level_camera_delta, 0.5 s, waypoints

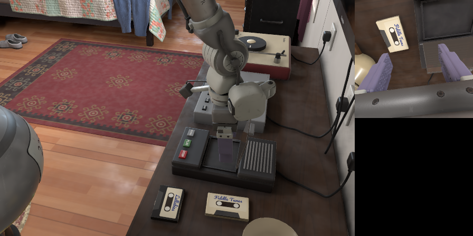R 110 494 556, 11 99 -3, 22 0 98, 78. Camera 645, -1 60 80, 100 1 0

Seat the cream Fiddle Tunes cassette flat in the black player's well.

R490578440503496512500
